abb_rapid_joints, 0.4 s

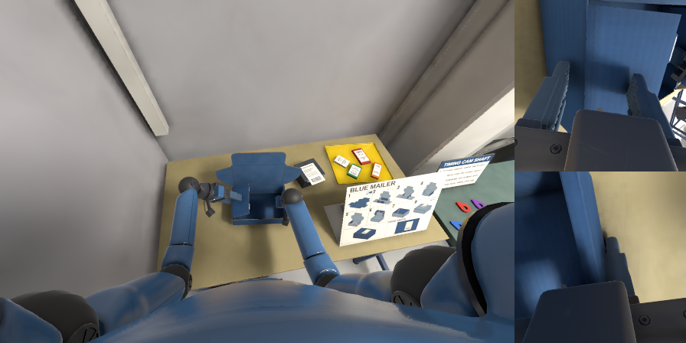R joints -8 -2 89 -4 -69 13, 488 -177 881, 32 -3 -95, -8 -100 1, 13. L joints -1 8 82 42 -85 -9, 503 58 956, 7 -67 -74, -18 -74 65, 60. Torso joints 845. Base. Head -6 56. Camera 100 -6 1759, 56 -6 -83, -10 -99 0
T_ROB_R: MoveAbsJ [-7.6,-2.2,89.3,-4.5,-68.6,13.1], vmax, fine, tool0;
T_ROB_R: g_MoveTo 13.2;
T_ROB_L: MoveAbsJ [-1.4,8.4,82.3,41.8,-85.4,-8.6], vmax, fine, tool0;
T_ROB_L: g_MoveTo 59.9;
Set_torso [845.0];
Set_base [0.0,0.0,0.0];
Set_head [-6.0,56.0];

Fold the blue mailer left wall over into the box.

T_ROB_R: MoveAbsJ [-7.9,-2.4,89.2,-4.7,-67.3,13.5], vmax, fine, tool0;
T_ROB_R: g_MoveTo 7.1;
T_ROB_L: MoveAbsJ [-12.9,7.5,88.5,18.7,-83.7,6.4], vmax, fine, tool0;
T_ROB_L: g_MoveTo 60.2;
Set_base [0.0,-0.1,0.0];
Set_head [-5.9,56.0];
